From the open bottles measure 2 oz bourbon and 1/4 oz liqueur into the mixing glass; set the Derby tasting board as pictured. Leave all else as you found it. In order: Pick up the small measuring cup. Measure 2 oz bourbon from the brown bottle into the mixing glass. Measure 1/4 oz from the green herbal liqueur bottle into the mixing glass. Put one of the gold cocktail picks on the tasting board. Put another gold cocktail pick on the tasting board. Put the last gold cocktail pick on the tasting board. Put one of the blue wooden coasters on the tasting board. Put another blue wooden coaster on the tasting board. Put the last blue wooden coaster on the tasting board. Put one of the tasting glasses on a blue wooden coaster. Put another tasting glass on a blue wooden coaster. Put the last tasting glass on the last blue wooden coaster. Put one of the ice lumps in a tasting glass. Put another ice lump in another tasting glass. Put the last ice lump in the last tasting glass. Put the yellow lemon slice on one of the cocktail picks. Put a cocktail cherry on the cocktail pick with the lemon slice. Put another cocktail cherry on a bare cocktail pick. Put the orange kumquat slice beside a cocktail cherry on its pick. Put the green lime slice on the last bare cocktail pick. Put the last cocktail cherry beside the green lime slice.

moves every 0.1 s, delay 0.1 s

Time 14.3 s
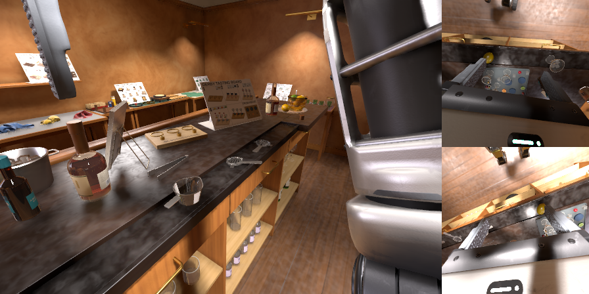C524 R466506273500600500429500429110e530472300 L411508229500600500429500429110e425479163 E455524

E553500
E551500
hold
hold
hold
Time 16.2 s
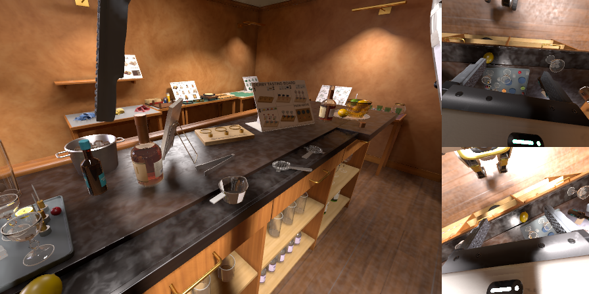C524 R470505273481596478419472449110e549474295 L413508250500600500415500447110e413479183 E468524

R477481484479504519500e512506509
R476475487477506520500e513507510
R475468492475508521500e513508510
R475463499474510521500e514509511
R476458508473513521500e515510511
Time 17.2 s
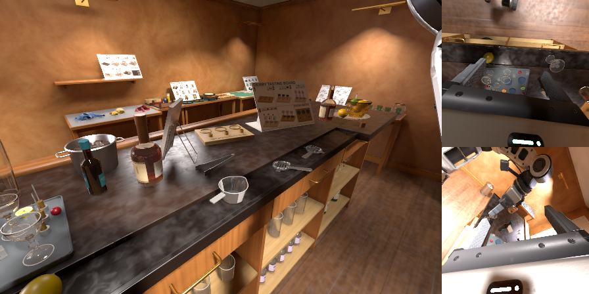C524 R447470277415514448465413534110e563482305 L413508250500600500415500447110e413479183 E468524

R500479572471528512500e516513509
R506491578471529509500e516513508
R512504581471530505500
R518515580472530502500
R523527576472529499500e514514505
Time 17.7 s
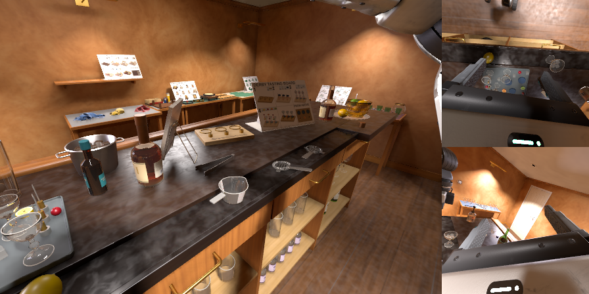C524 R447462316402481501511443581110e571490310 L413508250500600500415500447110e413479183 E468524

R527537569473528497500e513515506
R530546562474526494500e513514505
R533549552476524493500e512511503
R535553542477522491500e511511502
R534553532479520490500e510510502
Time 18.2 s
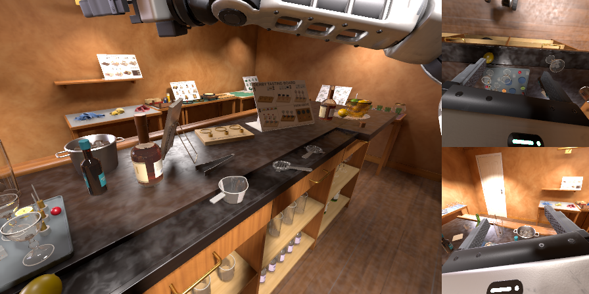C524 R462482351415501552551482584110e579497312 L413508250500600500415500447110e413479183 E468524

R533550524480517490500e509509502
R532546517482515490500e508508501
R530542511484513490500
R526537506486510491500
R521530503489508493500
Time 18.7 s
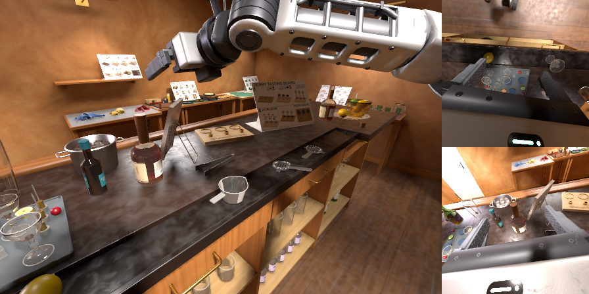C524 R479508363437537569573498568110e584502313 L413508250500600500415500447110e413479183 E468524

R517524501491507494500
R512517500493505495500
R508510500496502497500
hold
R501501500
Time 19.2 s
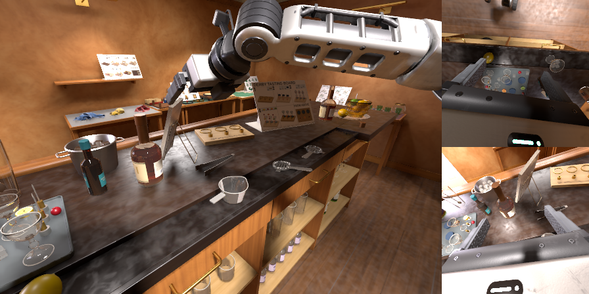C524 R488520364449553568580500560110e586504313 L413508250500600500415500447110e413479183 E468524

R500500500500501500500
hold
R500500500500500500500
L499500501
L496502502501501502500
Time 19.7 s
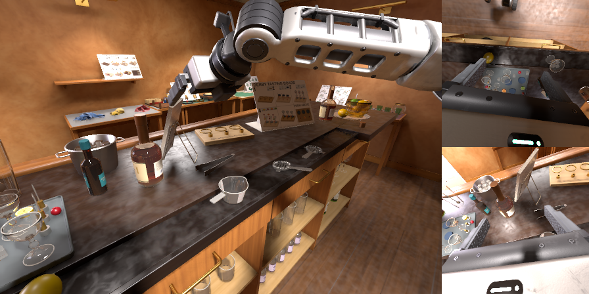C524 R488520364449553568580500560110e586504313 L413508250500600500415500447110e413479183 E468524

L491504505502502505500
L485506508502503508500
L479507511503504511500e501499502
R500500500 L473508514504506514500e502498501
L467508516504509518500e502498501
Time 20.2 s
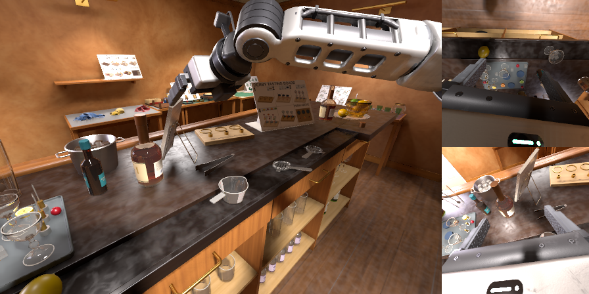C524 R488520364449553568580500560110e586504313 L407510253489599503413492451110e413479183 E468524

L462507517503511521500e501499502
L458504518502513524500e501499502
L456500520500516527500e501499502
L455496521498520530500e501498502
L457491522495523532500e501499502
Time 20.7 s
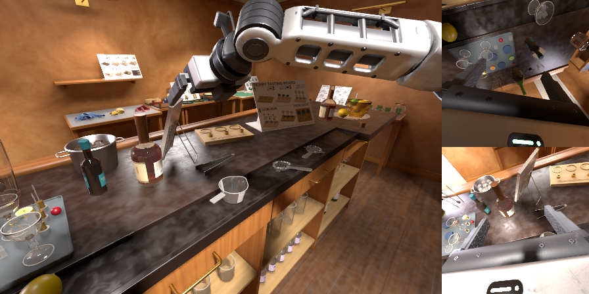C524 R488520364449553568580500560110e586504313 L387513262453587513414459469110e413479184 E468524

L460487524492525534500e501499502
L466485526489527535500e501499502
L474483528486528536500e502498502
L483483530483529537500e502498502
L493485531480530537500e501499502
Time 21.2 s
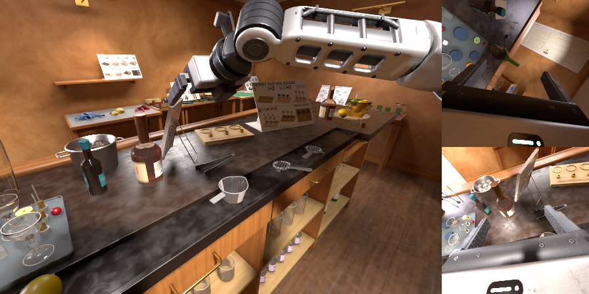C524 R488520364449553568580500560110e586504313 L367506275420551532450414514110e414478186 E468524

L502489532477531537500e501499501
L510495531476530536500e501499501
L516501529476529534500e501499501
L521507527476527532500e501499501
L524512523477526530500e500500502
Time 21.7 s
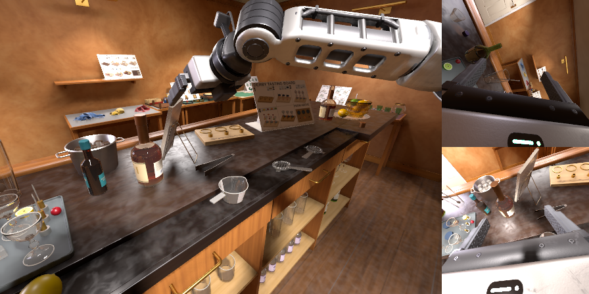C524 R488520364449553568580500560110e586504313 L369502292424518563529424557110e414477187 E468524

L526516519479524528500e500500501
L526519515480522525500
L524520511482519522500
L521519507485517519500
L517518504487514515500
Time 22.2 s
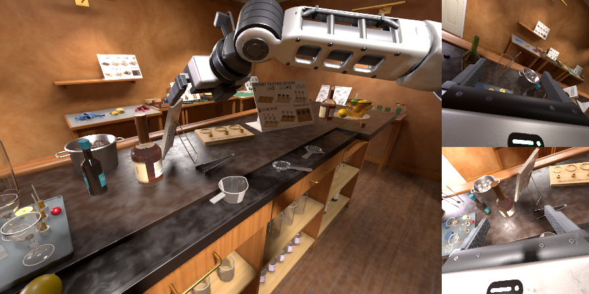C524 R488520364449553568580500560110e586504313 L382511301448515584580475554110e415477188 E468524

L513514502490510511500
L510510502493507508500
R500500500 L505506501497504504500
L501503500499502501500
hold
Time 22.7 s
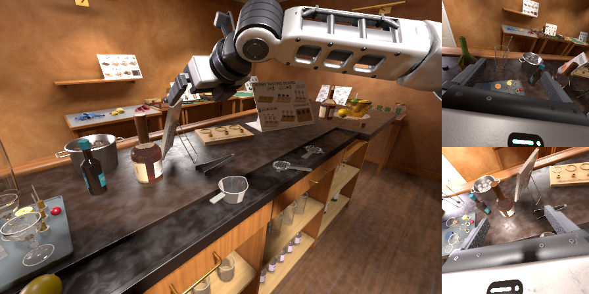C524 R488520364449553568580500560110e586504313 L388518303460521589591500541110e415477188 E468524

hold
hold
hold
L499499499
L496498496501499500500
L492497493501498500500
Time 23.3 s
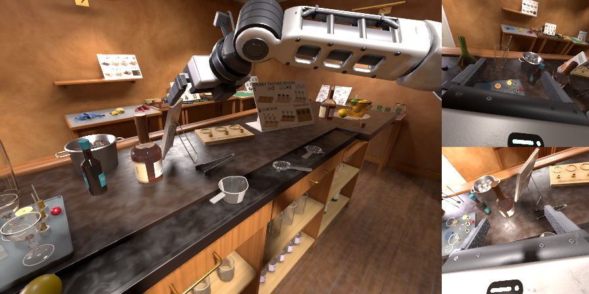C524 R488520364449553568580500560110e586504313 L388518303460521589591500540110e414477187 E468524

L488495489502497500500
L484494485503495499500
L481494481503495499500
L478494477503494498500
L476495474504494498500
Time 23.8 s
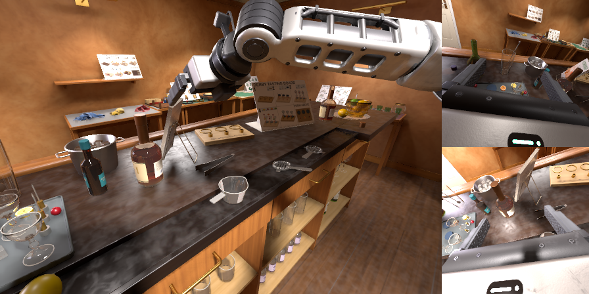C524 R488520364449553568580500560110e586504313 L381515296455518587589497546110e414479181 E468524

L475496472505493497500
L475498470506493496500
L476501469506493496500
L477505469506494495500e494523471
L479508470506494494500e493527472
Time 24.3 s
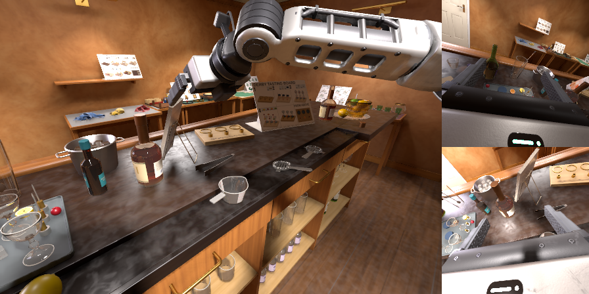C524 R488520364449553568580500560110e586504313 L368514280446512583582487556110e413486167 E468524

L482512472507495493500e493529474
L486515476507496492500e492531476
L490517481507497491500e490535479
L492518486507497491500e489536483
L495519491507498491500e489537488
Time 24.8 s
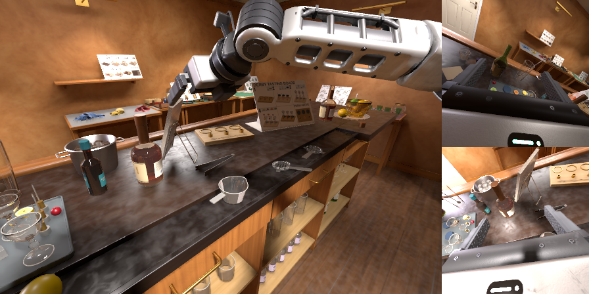C524 R488520364449553568580500560110e586504313 L360520267441510580574469559110e408503153 E468524

L498519497507499491500e488536492
L501518503507500491500e486537497
L504516508507500492500e484537502
L507515513506501492500e484533506
L511513518504503493500e484529511
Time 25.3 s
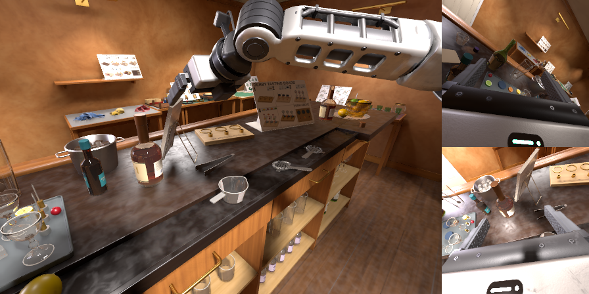C524 R488520364449553568580500560110e586504313 L359530266441509580567450555110e401523150 E468524

L515511522503504493500e483527515
L520508526502505495500e481524520
L524506529501506497500e481518524
L528504530499507498500
L530502530498508499500
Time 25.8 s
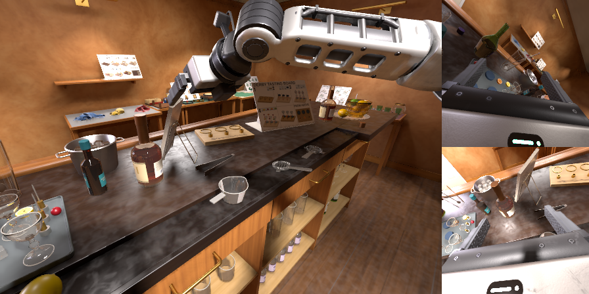C524 R488520364449553568580500560110e586504313 L368535278449510585565440547110e392536160 E468524

Re500500500 L532500529497508501500e486503529
L533499528497508503500e487496530
Re500502501 L536496527496508506500e488490532
L535497524494508507500e491488530
L531496520494507508500e494484527
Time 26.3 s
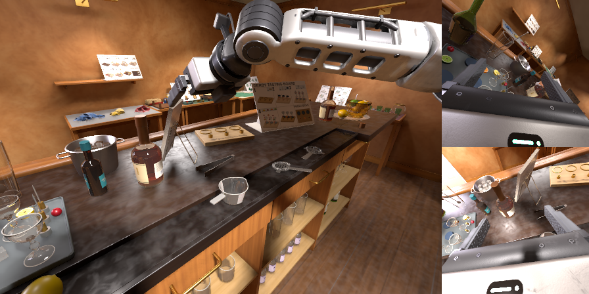C524 R488521364449553568580500560110e586504313 L385536293461514591573445540110e385537175 E468524

L529496517494506509500e495480524
L526496513494505510500e498479522
L523497511494504510500e500478520
L519497509494503511500e502477519
L516497506494502511500e503476515
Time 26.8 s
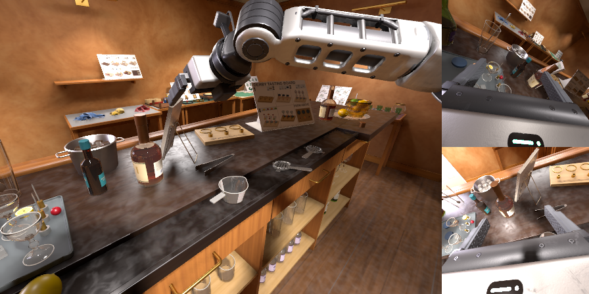C524 R488520364449553568580500560110e586504313 L400533302467518593585463537110e383526188 E468524

L512498504495501511500e504477512
L509498503495500510500e505479511
L507497502495500510500e506480509
L504497501496500509500e507481506
L503497500497499508500e506483505
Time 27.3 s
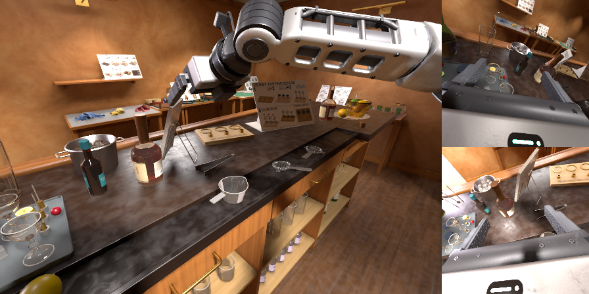C524 R488520364449553568580500560110e586504313 L406532304465521591591485538110e385515194 E468524

L502497499497499507500
L501498499497499506500e505488502
L500499499498499505500
L500498499499499504500
Le502495501
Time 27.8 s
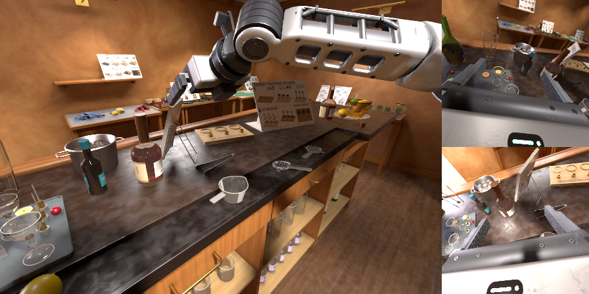C524 R488520364449553568580500560110e586504313 L407530304461521590592498540110e388507196 E468524

hold
hold
hold
hold
E505500
E526500
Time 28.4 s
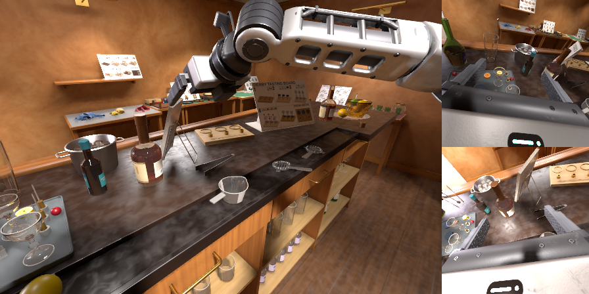C524 R488520364449553568580500560110e586504313 L407530304460521589591500541110e388506196 E468524

E558500
E588500
E603500
E597500
E571500
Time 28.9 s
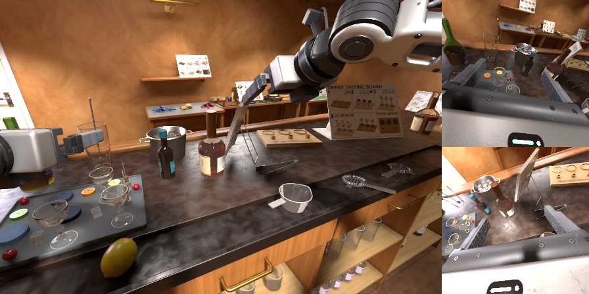C524 R538520361477553582596500528110e611504279 L440530333494521598600500506110e385506239 E489524

hold
hold
hold
hold
hold
hold
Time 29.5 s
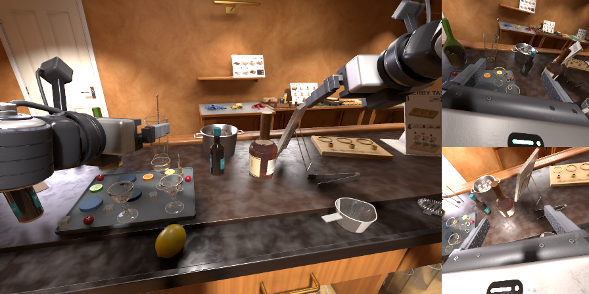C524 R563520352492553585600500509110e619504257 L462530343513521597599500487110e389506262 E500524

R500500500500500500474
R500500500500503500500
R501500500500505500500
hold
hold
hold
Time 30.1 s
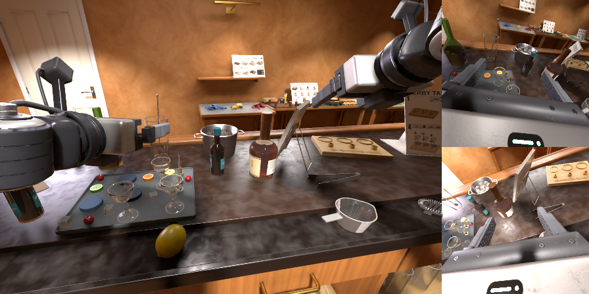C524 R563520352496553585600500505084e618503258 L462530343513521597599500487110e390506262 E500524

hold
hold
B500500502
B501500506
B503500514
B504500522
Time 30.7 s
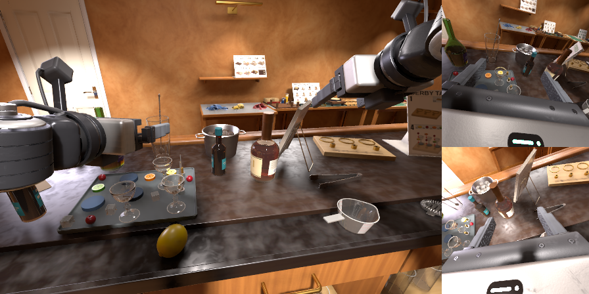C524 R563520352496553585600500505084e618503258 L462530343513521597599500487110e390506262 E500524

R499500501 L499500501 B505500529
L499500500 B506500535
B508500542
R499500501 B509501549
B510501555
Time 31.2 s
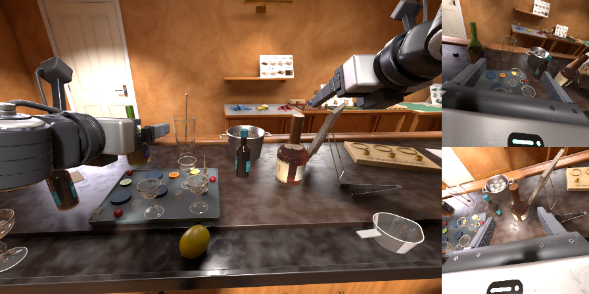C524 R563520352496553585600500505084e619503256 L462530343513521597599500487110e390507263 E500524

L499500500 B511501561
B512500566
R500500500 L499500500 B512501570
B513501574
B514501578
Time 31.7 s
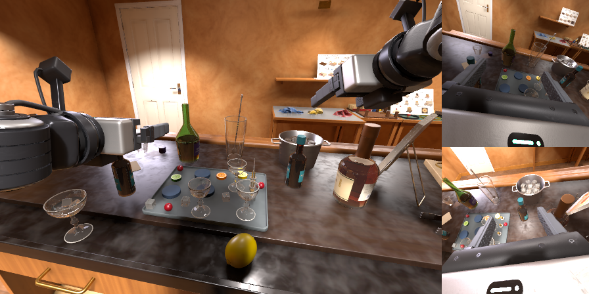C524 R562520352496553585600500505084e619503255 L461530343513521597599500487110e390507264 E500524

R499500500 B515501581
B515501582
B515501584
B515501585
B515501586
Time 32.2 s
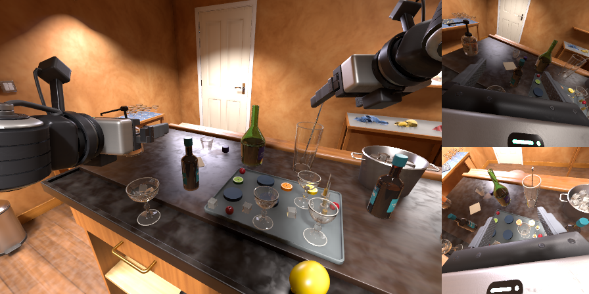C524 R562520352496553585600500505084e619503254 L461530343513521597599500487110e390507264 E500524

B515501585
B515501584
B515501583
B515501581
B514501577
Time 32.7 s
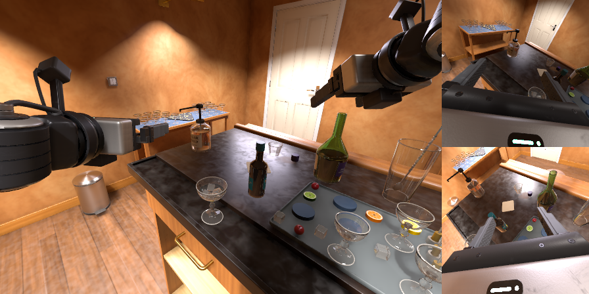C524 R562520352496553585600500504084e619503254 L461530343513521597599500487110e390507264 E500524

B513501573
B512501569
B512501565
B511501560
B510501554
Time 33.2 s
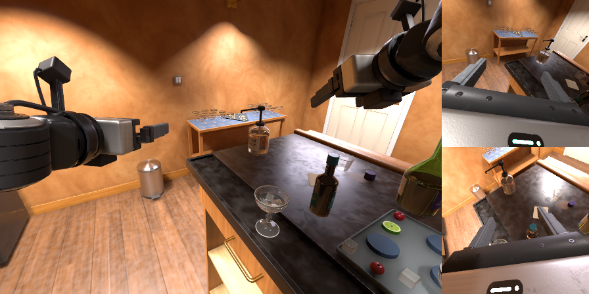C524 R562520352496553585600500504084e619503255 L461530343513521597599500487110e390507263 E500524

B508500548
R501499499 B507500541
L501500500 B506500535
L501500500 B505500528
L501500500 B504500521
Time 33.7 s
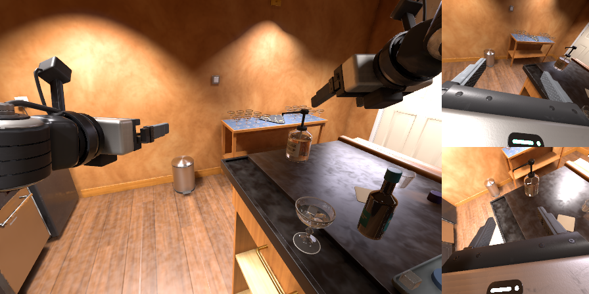C524 R563520352496553585600500505084e618503257 L461530343513521597599500487110e390507262 E500524

R501500499 B502500513
L501500500
L501500500
hold
hold
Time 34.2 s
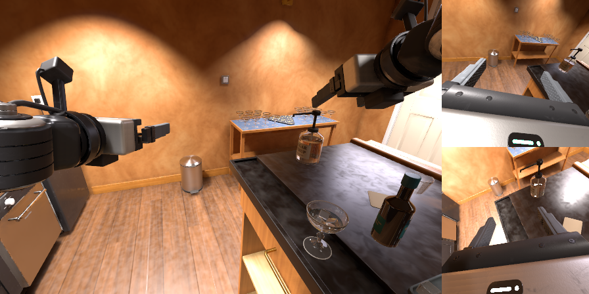C524 R563520352496553585600500505084e618503258 L462530343513521597599500487110e389507262 E500524

hold
R512504503500502500500
R526508507500505500500
R539512510500507500500
R546513512500508500500
R550514513500509500500e510514492
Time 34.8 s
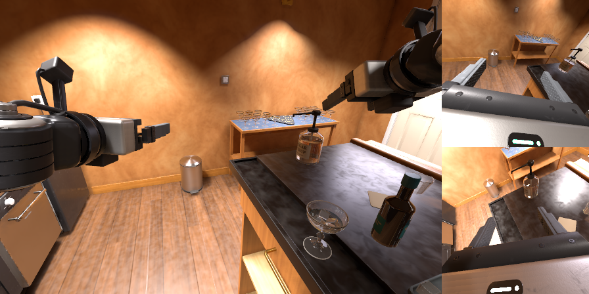C524 R572523354501553585600500499084e621507257 L462530343513521597599500487110e389506262 E500524

R550515513500509500500e508512493
R550514513500509500500
R550514513500509500500
R550514513500509500500
R550515512500509500500
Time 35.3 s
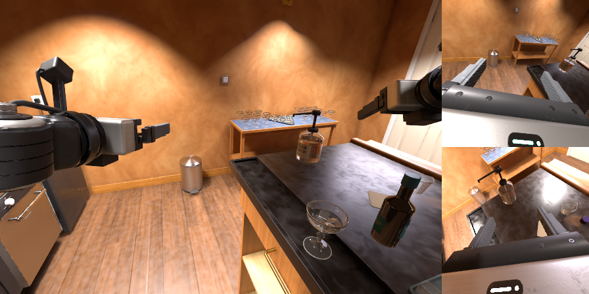C524 R599531362515553583598500482084e625514254 L462530343513521597599500487110e389506262 E500524

R550515512500509500500
R549516512500509500500
R547519511501508500500
R545523509501507499500
R542529507500506499500e503516502
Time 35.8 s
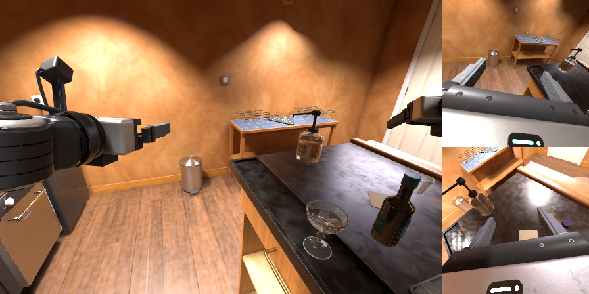C524 R625539368528553580594501467084e627519255 L462530343513521597599500487110e389506262 E500524

R539534505500505500500
R534540503
R529542501
R526544500500501500500
R524543499
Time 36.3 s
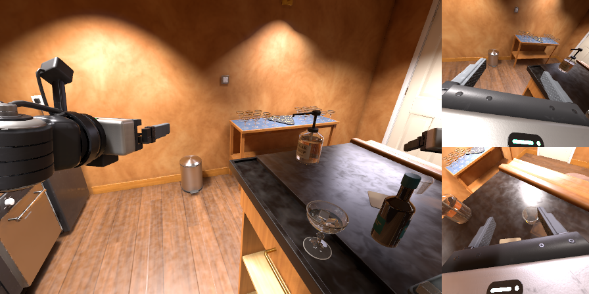C524 R645558371533553578592500461084e628527256 L462530343513521597599500487110e389507262 E500524

R520537499
R515528499
R508515500
R502505500
hold
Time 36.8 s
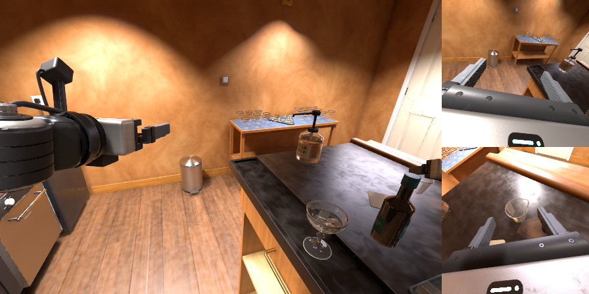C524 R654575371534553578592500460084e628532258 L462530343513521597599500487110e389507262 E500524

hold
R502512503
R504523508
R506528512
R507525515
